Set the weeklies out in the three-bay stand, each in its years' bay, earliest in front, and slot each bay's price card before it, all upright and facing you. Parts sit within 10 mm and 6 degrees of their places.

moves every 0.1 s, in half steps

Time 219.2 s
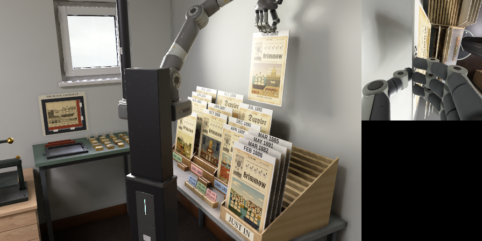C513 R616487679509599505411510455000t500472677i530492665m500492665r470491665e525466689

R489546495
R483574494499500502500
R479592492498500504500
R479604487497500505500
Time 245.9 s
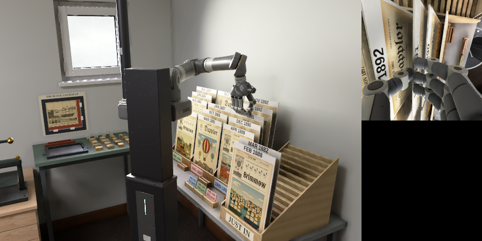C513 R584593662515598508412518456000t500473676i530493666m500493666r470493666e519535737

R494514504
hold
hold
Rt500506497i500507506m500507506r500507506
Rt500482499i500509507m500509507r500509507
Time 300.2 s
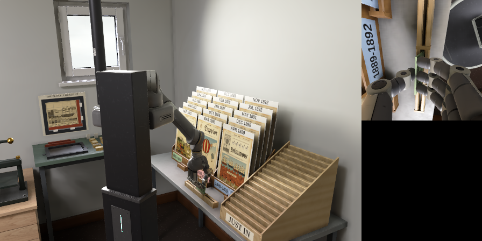C513 R523690657508600504411509455000t500478676i530499670m500499670r470499670e457564707

Rt500531483i500486490m500486490r500486490
hold
Rt500530484i500486491m500486491r500486491
hold
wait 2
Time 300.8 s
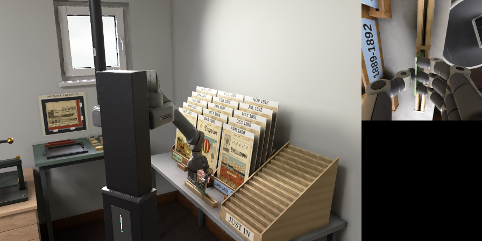C513 R523690657508600504411509455000t500478676i530499669m500499669r470499669e457564707

Re509496500
Re529476505
R500500500e546462507
Re554460504
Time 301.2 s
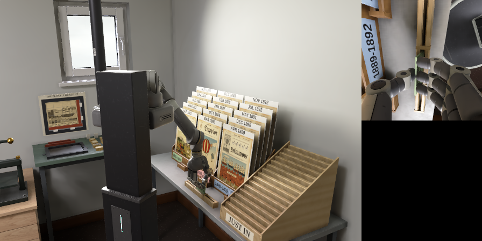C513 R523690657508600504411509455000t500478676i530499669m500499669r470499669e463560708

Re555458503
Re554460500
R502488501e538462499
R505472503
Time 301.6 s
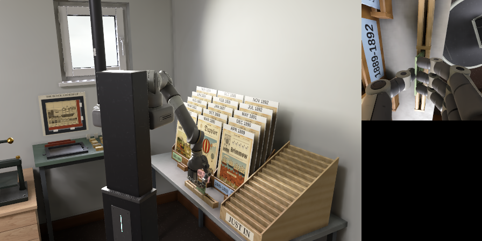C513 R523690657508600504411509455000t500478676i530499669m500499669r470499669e473551708

R505456507
R504448518501500498500
R497446541503500495500
R486452569504500493500
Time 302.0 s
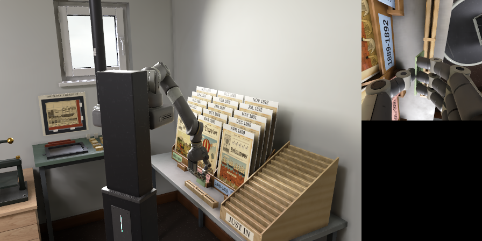C513 R524677664511599505411512455000t500478675i530499669m500499669r470499669e470539708

R474460592504500493500
R469468607504500493500
R465476615504500493500
R464482616504500493500e442448487
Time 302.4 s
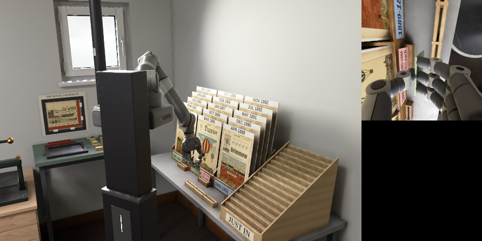C513 R517671688516598508412518456000t500478675i530499669m500499669r470499669e456524707

R463488615503500495500e455456487
R463494615503500495500e475462487
R464496616504500493500e487468489
R463500615504500493500
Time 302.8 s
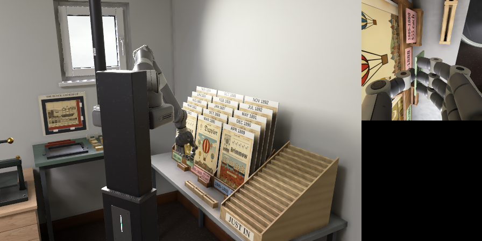C513 R508669713521597510413523456000t500478675i530499669m500499669r470499669e449515704

R461506615503500495500
R463512615503500495500
R467516615504500496500
R468522614504500496500
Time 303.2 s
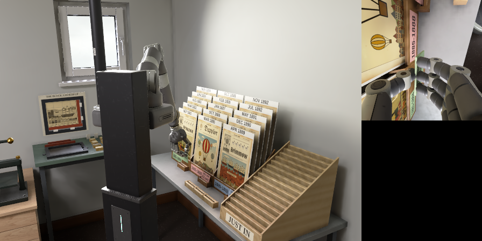C513 R500672739525596513414528457000t500478675i530499669m500499669r470499669e463512704

R471530602503500495500
R476540589
R483546561502498496500
R495544533
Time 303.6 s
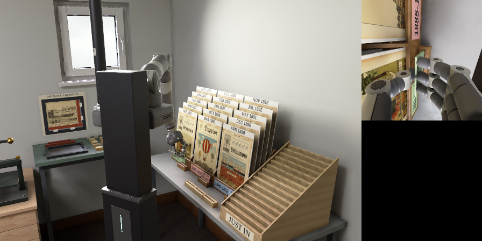C513 R496681756528595513415531457000t500478675i530499669m500499669r470499669e474524706

R498530513
hold
R500502500502500501500
hold
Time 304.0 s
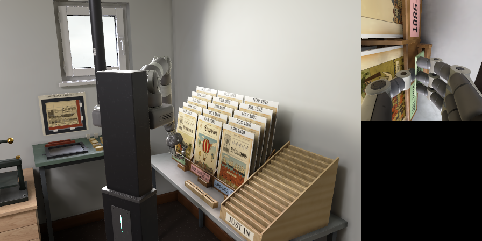C513 R496684757528595514415531457000t500478675i530499669m500499669r470499669e474528707

hold
R504504497
R509512496
R507518495
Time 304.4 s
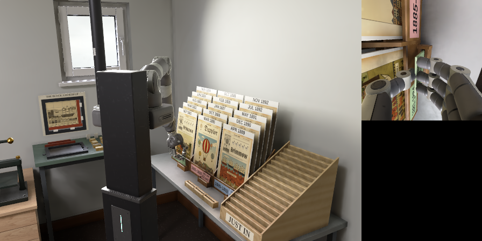C513 R497686757528595514415531457000t500478675i530499669m500499669r470499669e474529707

R502522496
R495524497
R493524496
R495518497
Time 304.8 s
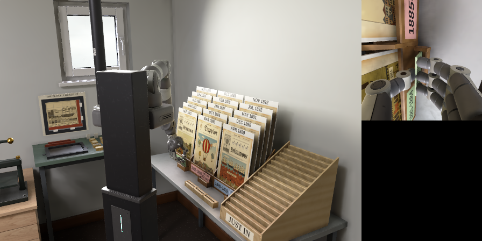C513 R497690756528595514415531457000t500478675i530499669m500499669r470498669e473534708

hold
hold
R496500498
hold
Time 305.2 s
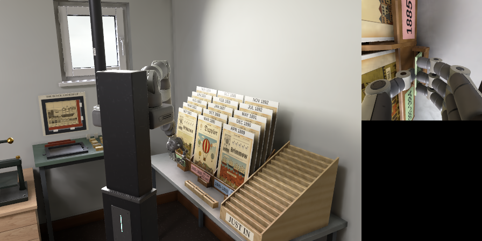C513 R496691756528595514415531457000t500478675i530498669m500499669r470498669e472535708

hold
Rt500502497i500503502m500503502r500503502
Rt500483500i500505504m500505504r500505504
Rt500484499i500506505m500506505r500506505
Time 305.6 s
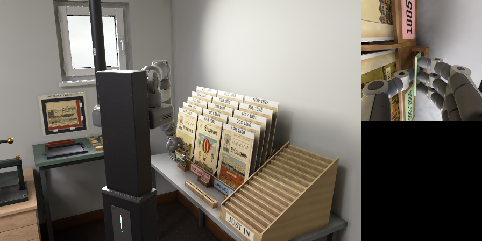C513 R496691756528595514415531457007t500472675i530501672m500501672r470501672e472534708

Rt500483499m500505505
Rt500493500i500499500m500500501r500499500
Rt500502501i500498498m500498498r500498498
Rt500509503i500497498m500496497r500497498
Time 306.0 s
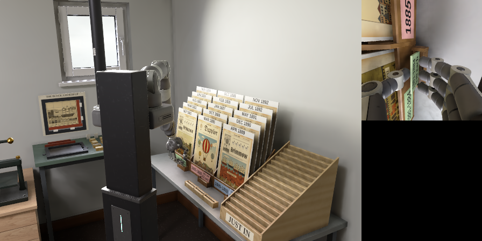C513 R496691756528595514415531457014t500465675i530502672m500503673r470502673e472534708

Rt500512502
Rm500499499
hold
Rt500503500
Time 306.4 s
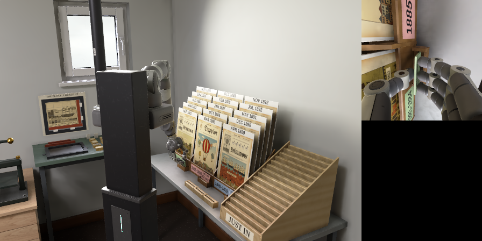C513 R496691756528595514415531457003t500475676i530501672m500501672r470501672e472534708

hold
hold
hold
hold
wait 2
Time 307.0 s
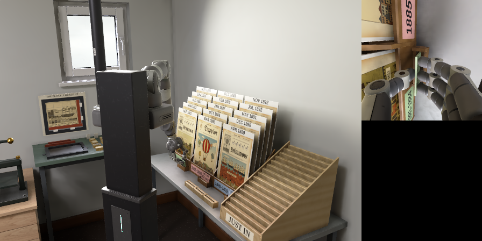C513 R496691756528595514415531457003t500475676i530501672m500501672r470501672e472534708

R501494498503500495500
R502488501506500487500
R501488503508500484500
R507490504509500482500
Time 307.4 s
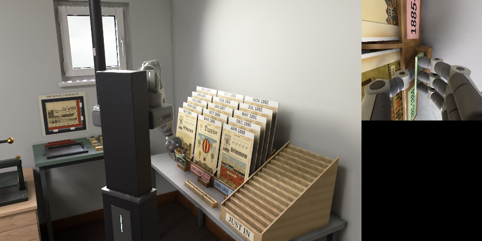C513 R497689756536592518418540459003t500475677i530501672m500501672r470501672e459534709

R514494507507500486500
R515498510504500491500
R511500505503500495500i500501500r500501500
Rm500501500
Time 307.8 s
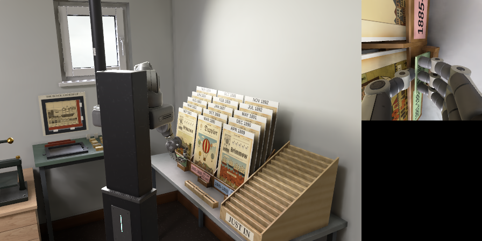C513 R499688758541589521421546460003t500476676i530502672m500502672r470502672e448537708

Rr500500499
Ri500499499m500499500
R502498501m500499500r500499499
R495482497497500505500i500499500r500499500
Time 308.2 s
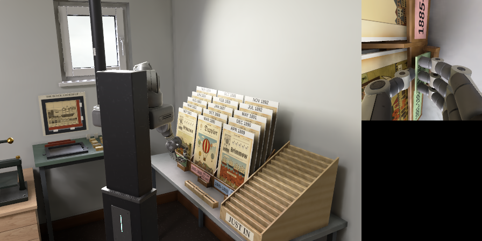C513 R499688758541589521421546460003t500475677i530502672m500502672r470502671e448537708

R487462491495500511500t500499500i500501501m500501500r500501501
R471442481492500516500t500498500i500503501m500503500r500503501
R453430474488500523500t500496500i500504501m500504501r500504501
R442430473487500527500t500491499i500518503m500517503r500518503
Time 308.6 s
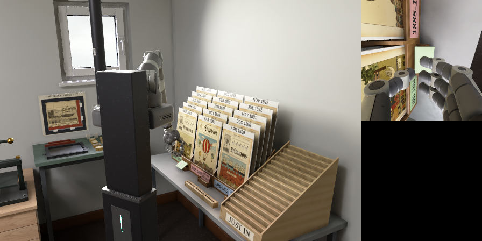C513 R491675753529595515415532458008t500473677i530505673m500505672r470505673e462521706

R441438471487500527500t500493499i500521504m500521504r500521504
R448454474487500521500t500496499i500519504m500520504r500519504
R462470483490500515500i500512503m500513503r500512503
R478486491t500501500i500507502
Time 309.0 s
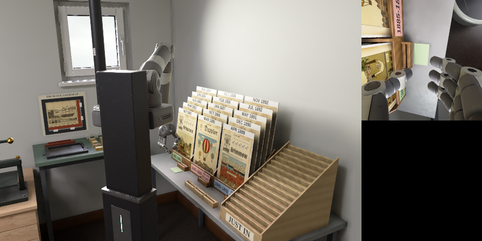C513 R481666748516598508412518456035t500468676i530526677m500526677r470526677e479510701

Rr500504501
R498500499499500502500m500502501
hold
hold
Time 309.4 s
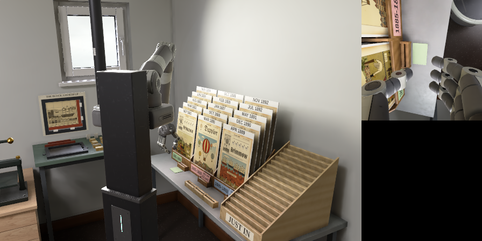C513 R480666748515599507412517456037t500469676i530528678m500529678r470529678e481509701

R500500500500498500500
R500500500500496500500
R499500502500494500500
R500500504501492498500
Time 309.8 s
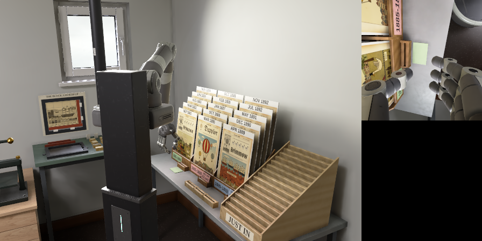C513 R480666749515599508414517453037t500469676i530528678m500529678r470529678e481509701

R499500506501488498500
R498500508501484498500
R498500508502480496500
R497498510504476497500
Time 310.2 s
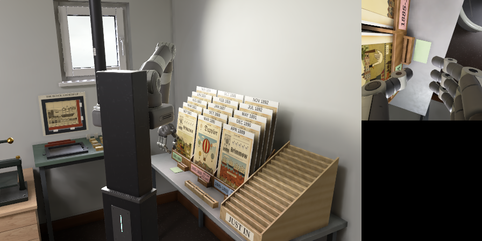C513 R480666750516598511421519442037t500469676i530528678m500529678r470529678e480509701

R495498511502474496500
R494498513503472495500
R493500514503468495500
R492498516503464495500
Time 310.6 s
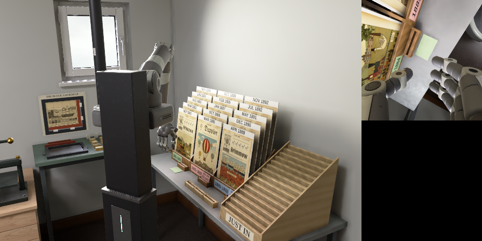C513 R479666754516597516438523425037t500469676i530528678m500529678r470529678e478509701

R490498515501462494500e500502500
R488498514501458494500e500502500
R487498516502456492500e495500502
R485498517502454492500e490500502
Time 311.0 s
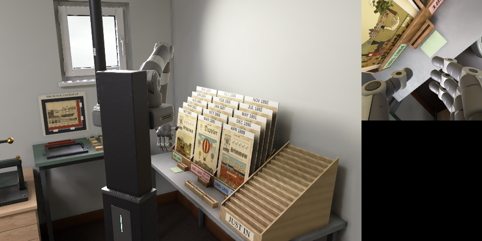C513 R476665757515596523467526410037t500469676i530528678m500529678r470529678e478509701

R482498518502450492500e490500502
R480498517503448490500e488498501
R479498514503446490500e488498501
R478498513501442489500
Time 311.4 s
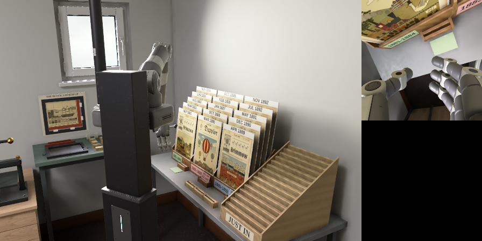C513 R471665761512595529508528404037t500469676i530528678m500529678r470529678e475509702

R476498513500440487500
R474498512500438487500
R473500509500436487500
R472500506500434487500e490500502
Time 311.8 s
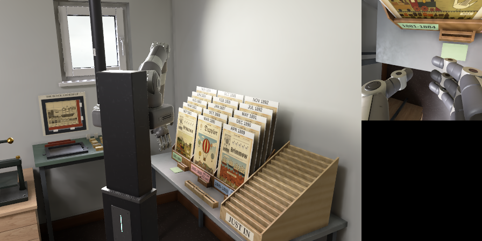C513 R465665763506594533555525420037t500469676i530528678m500529678r470529678e473509702

R470500501500432487500e490500502
R469500500500432487500e493500501
R470502496499430484500e493500501
R472504493499428484500e490500502
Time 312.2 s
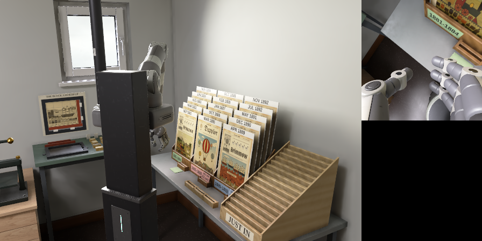C513 R459665763500594535587517454037t500469676i530528678m500529678r470529678e470509702

R472504488499428484500
R474506485500428482500
R475506483498426481500
R477506479497424483500
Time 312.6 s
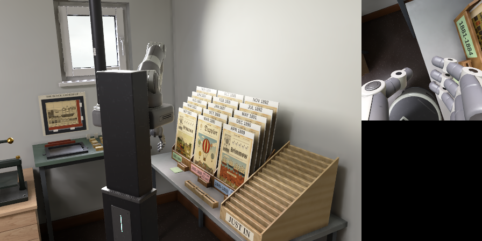C513 R453666760494595532600503509037t500469676i530528678m500529678r470529678e467509703

R479506479497424483500
R484506474498426481500
R487506473498426481500
R491508473496426482500
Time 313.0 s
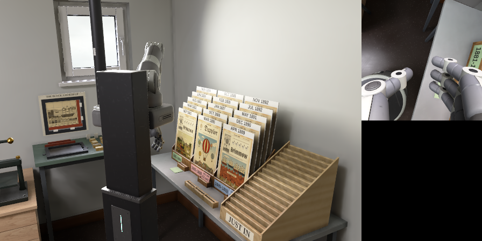C513 R449668754491596525572489568037t500469676i530528678m500529678r470529678e465509703

R496508473496426482500
R498506472496426480500
R501506471496426480500
R504506473496428482500
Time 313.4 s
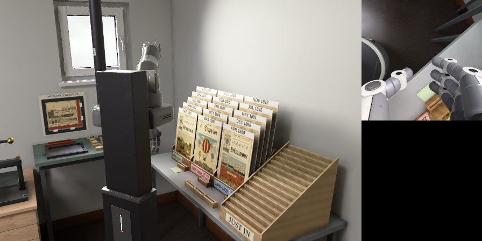C513 R448670747493598517521484597037t500469676i530528678m500529678r470529678e461509703

R509506473494430481500e494498499
R512504477494430481500e491500500
R516504477494424481500e489498499
R517504479494430481500e487500500
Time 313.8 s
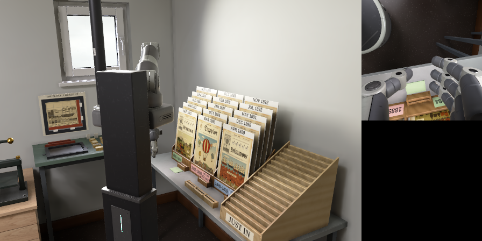C513 R452671742499599511466489594037t500469676i530528678m500529678r470529678e459509703

R517502484494434481500e487500500
R520500487493438483500e487500500
R521500488493440483500e489500499
R521500490495440484500
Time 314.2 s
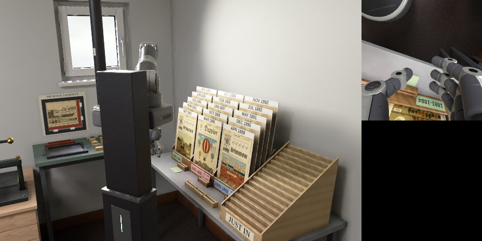C513 R456671739508599508426501567037t500469676i530528678m500529678r470529678e457509703

R521498495495442484500
R520496496495446484500
R519498498492450485500e491500500
R521498499492452485500e497502501
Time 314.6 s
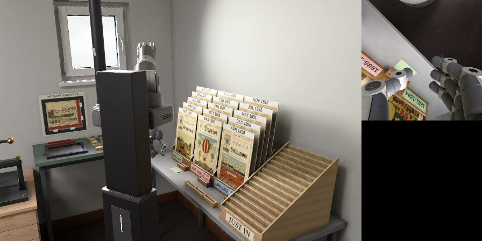C513 R460671738515599508407511535037t500469676i530528678m500529678r470529678e454509703

R520496501494454486500e494500499
R517496502496456487500e489500499
R515494505496458487500
R515494505495462488500
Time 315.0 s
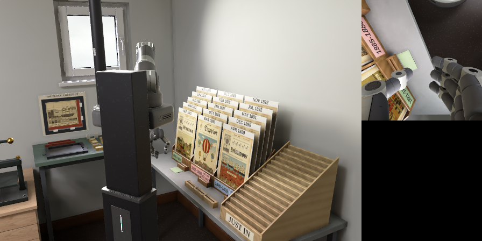C513 R465669739523597510403523497037t500469676i530528678m500529678r470529678e453508702

R513496506495466488500e494500499
R511496505496470489500e496500500
R510496507496472491500
R508496506496474491500
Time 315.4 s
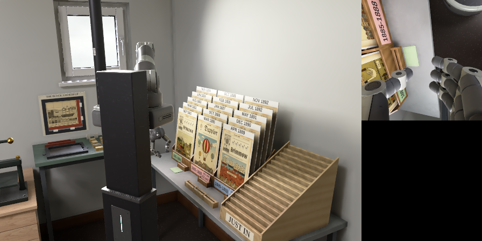C513 R467669741527595512408530474037t500469676i530528678m500529678r470529678e452508702

R508496506497478492500
R507496504498482495500e494500499
R505496503498486495500
R505498503498488495500
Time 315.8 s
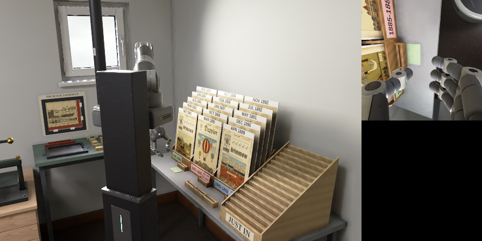C513 R469668742530594515414533461037t500469676i530528678m500529678r470529678e450508702

R503498504499490497500
Re506500501
R500500500500498500500
R502500501
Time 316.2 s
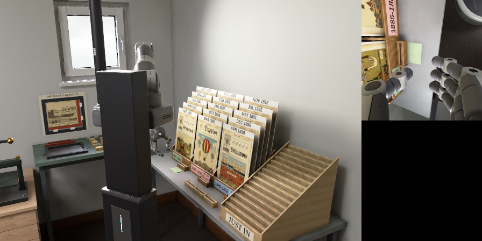C513 R469668742530594515416534458037t500469676i530529678m500529678r470529678e451508702

hold
hold
Rt500499500i500501500m500501500r500501500
Rt500491500i500510500m500509500r500510500
Rt500482500i500518500m500518500r500518500
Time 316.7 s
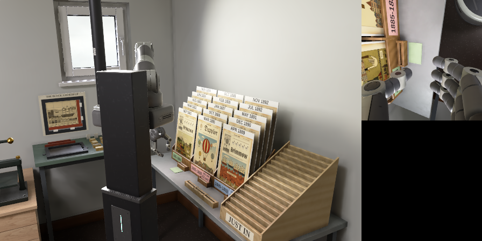C513 R469668742530594515416534458044t500465676i530533678m500533678r470533678e451508702

Rt500475500i500525500m500525500r500525500
Rt500472500i500527500m500527500r500527500
Rt500470500i500528500m500528500r500528500
Rt500473500i500523500m500523500r500526500
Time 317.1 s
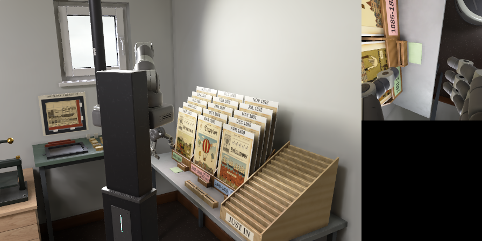C513 R469668742530594515416534458107t500435677i530565679m500565679r470565679e451508702

Rt500469499i500525500m500525500r500528500
Rt500477499i500522499m500522499r500521499
Ri500515499m500515499r500513499
Rt500495500
